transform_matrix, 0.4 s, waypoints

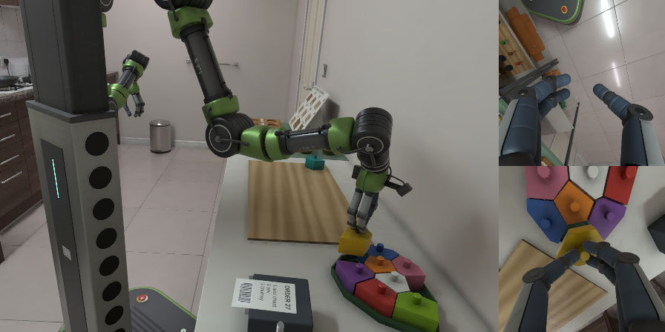R 181 -718 968, -10 2 -99, -99 7 11, 5, tips 0 -11 145, 12 10 147, -12 12 146. L 348 413 1012, 2 -10 -99, -18 98 -10, 31, tips 0 25 146, 12 -24 146, -12 -24 146. Base. Camera -536 -915 1353, 75 56 -35, 61 -79 6
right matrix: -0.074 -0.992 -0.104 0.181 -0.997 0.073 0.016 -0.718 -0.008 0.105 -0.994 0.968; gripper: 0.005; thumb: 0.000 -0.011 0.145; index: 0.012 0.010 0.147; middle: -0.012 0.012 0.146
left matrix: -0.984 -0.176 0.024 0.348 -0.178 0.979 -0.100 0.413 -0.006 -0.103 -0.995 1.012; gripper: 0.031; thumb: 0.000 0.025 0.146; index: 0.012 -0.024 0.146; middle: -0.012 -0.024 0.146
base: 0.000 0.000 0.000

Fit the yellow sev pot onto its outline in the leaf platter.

right matrix: -0.074 -0.992 -0.100 0.181 -0.997 0.073 0.010 -0.716 -0.003 0.101 -0.995 0.962; gripper: 0.000; thumb: 0.000 -0.002 0.141; index: 0.012 0.002 0.144; middle: -0.012 0.006 0.144
left matrix: -0.984 -0.176 0.024 0.348 -0.178 0.979 -0.099 0.413 -0.006 -0.102 -0.995 1.012; gripper: 0.032; thumb: 0.000 0.025 0.145
